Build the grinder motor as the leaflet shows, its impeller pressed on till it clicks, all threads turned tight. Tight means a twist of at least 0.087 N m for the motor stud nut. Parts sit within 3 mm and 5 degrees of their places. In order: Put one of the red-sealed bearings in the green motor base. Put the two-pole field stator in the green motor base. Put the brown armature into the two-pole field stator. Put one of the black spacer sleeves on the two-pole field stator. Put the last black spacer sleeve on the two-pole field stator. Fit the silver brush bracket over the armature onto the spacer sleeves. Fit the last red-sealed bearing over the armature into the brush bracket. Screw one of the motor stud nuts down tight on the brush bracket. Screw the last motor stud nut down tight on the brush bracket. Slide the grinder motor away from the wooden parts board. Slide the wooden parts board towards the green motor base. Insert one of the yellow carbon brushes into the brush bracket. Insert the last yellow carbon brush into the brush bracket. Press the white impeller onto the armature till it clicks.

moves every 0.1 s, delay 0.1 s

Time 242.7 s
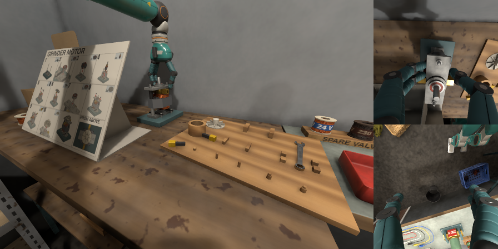C523 R602501199500600500429500571126t500425646i512574647m488574647e593443125 L480516393500600500588500453051t500538645i512470646m488469646e434451334 E544523

Lt500499500i500493500m500495500
hold
hold
L500487499t500508500i500491500m500490500e501492499
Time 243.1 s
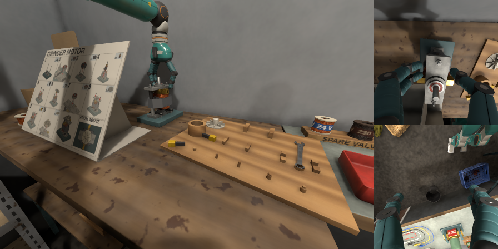C523 R602501199500600500429500571126t500425646i512574647m488574647e593443125 L481516393500600500588500453054t500536645i512465646m488466646e434451334 E544523

L502474497500502500500i500491500
L508469487500509500500
L516471476500517500500
L523479466500525500500
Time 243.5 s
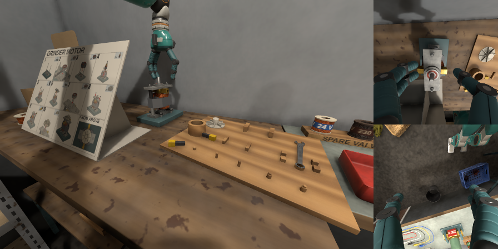C523 R602501199500600500429500571126t500425646i512574647m488574647e593443125 L486502386500600500578500438070t500544645i512457646m488457646e433445333 E544523

L527488459500530501500t500501500
L529495456500531500500
L530498456500531500500
L529503457499531500500e506495500
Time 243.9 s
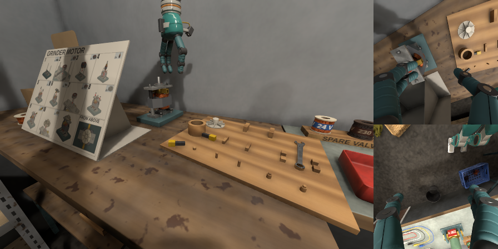C523 R602501199500600500429500571126t500425646i512574647m488574647e593443125 L497500369500600501546501411071t500545645i512457646m488457646e431443332 E544523

L529510457499531500500e509496501
L527519461500528500500
L524528465500525500500
L518537474499519500500
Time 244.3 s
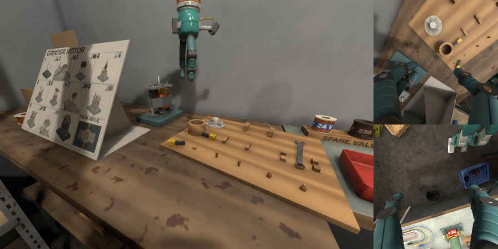C523 R602501199500600500429500571126t500425646i512574647m488574647e593443125 L508508351500600501504501400071t500545645i512457646m488457646e436443333 E544523

L512542482499513500500
L507540490499507500500
L504534495500503499500
L501527498
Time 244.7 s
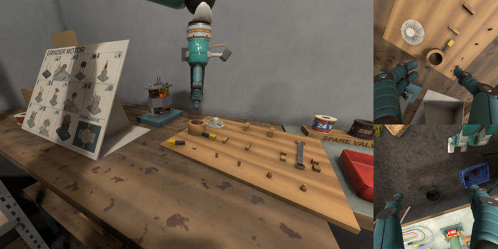C523 R602501199500600500429500571126t500425646i512574647m488574647e593443125 L512525346500600500491500400071t500545645i512457646m488457646e440449335 E544523

L500521499500501500500
L500512500
L500504501
hold
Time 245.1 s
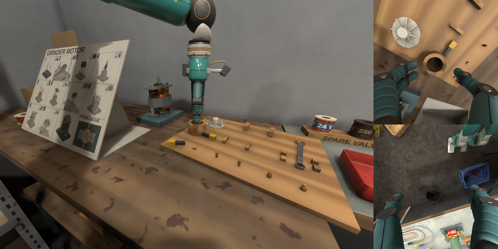C523 R602501199500600500429500571126t500425646i512574647m488574647e593443125 L512531345500600500490500401071t500545645i512457646m488457646e441451336 E544523

hold
hold
Le501493498
Le504486497
Le505483496
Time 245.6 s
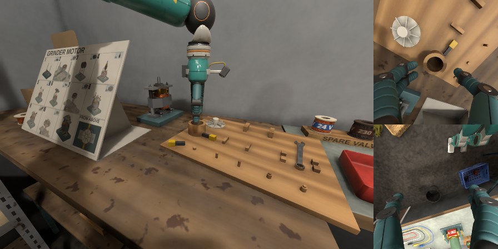C523 R602501199500600500429500571126t500425646i512574647m488574647e593443125 L512531346500600500490500401071t500545645i512457646m488457646e442449335 E544523

Le506486497
Le506484496
L500501499e507485496
Le507484495
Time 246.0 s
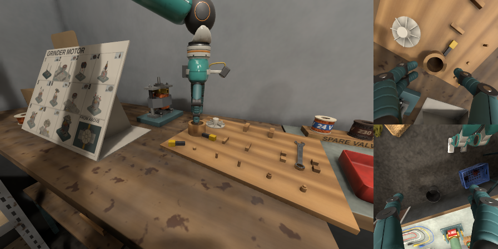C523 R602501199500600500429500571126t500425646i512574647m488574647e593443125 L512531346500600500490500401071t500545645i512457646m488457646e445442333 E544523

hold
hold
hold
hold
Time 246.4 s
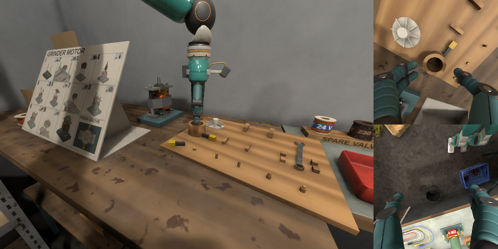C523 R602501199500600500429500571126t500425646i512574647m488574647e593443125 L512531345500600500490500401071t500545645i512457646m488457646e446440333 E544523

hold
L500508500
L501516501
L501520501500500499500
L501519501
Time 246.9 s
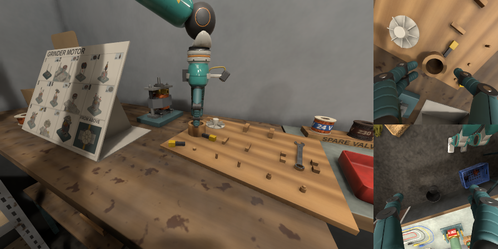C523 R602501199500600500429500571126t500425646i512574647m488574647e593443125 L512536346500600500490500401071t500545645i512457646m488457646e447443334 E544523

L500516500
L500511500
L500506500e504499500
hold
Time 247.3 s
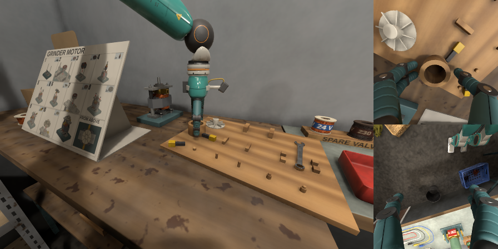C523 R602501199500600500429500571126t500425646i512574647m488574647e593443125 L512542346500600500490500401071t500545645i512457646m488457646e449444334 E544523

hold
Lt500496500i500504500m500505500
Lt500495500i500505500
Lt500495500i500505500m500505500
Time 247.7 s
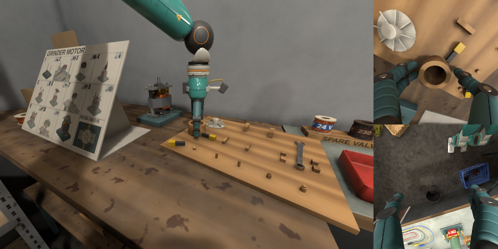C523 R602501199500600500429500571126t500425646i512574647m488574647e593443125 L512542346500600500490500401066t500542645i512459646m488460646e449444334 E544523

Lt500495500i500505500m500505500
Lt500495500i500505500m500505500
Lt500495500i500505500m500505500
Lt500495500i500505500m500505500
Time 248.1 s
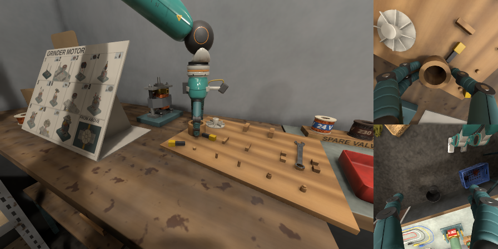C523 R602501199500600500429500571126t500425646i512574647m488574647e593443125 L512542346500600500490500401056t500537646i512464646m488464646e449444334 E544523

Lt500495500i500505500m500505500
Lt500495500i500505500m500505500
Lt500493499
Lt500478494i500516497m500516497
Lt500465486i500527492m500526492
Lt500462483i500530490m500529490
Lt500462483i500531490m500531490
hold
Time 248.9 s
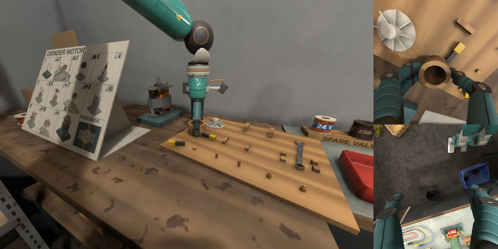C523 R602501199500600500429500571126t500425646i512574647m488574647e593443125 L512542346500600500490500401046t500532645i512468646m488468646e449444334 E544523

hold
L499499501
L497499502
L495499503
L493499503
L492499503
